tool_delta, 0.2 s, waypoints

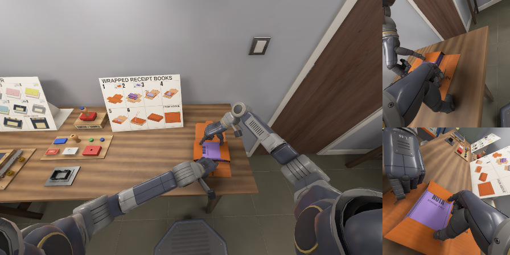R 106 615 406, 1 99 -10, -100 1 4, 64, tips 17 -5 124, 15 104 124, 6 44 74, -10 40 66, -22 40 59. L 79 653 253, 5 100 4, -73 6 -68, 28, tips 16 -17 107, 16 -76 107, 6 -44 74, -10 -40 66, -21 -39 60. Base. Head -4 50. Camera 651, 0 77 64, 100 0 0

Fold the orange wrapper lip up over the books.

R500499504498500500497t500501500i500499500m500500500r500500499l500500500 L491492503501500500500t500501500i500500500m500500500r500500500l500500500 B501501499
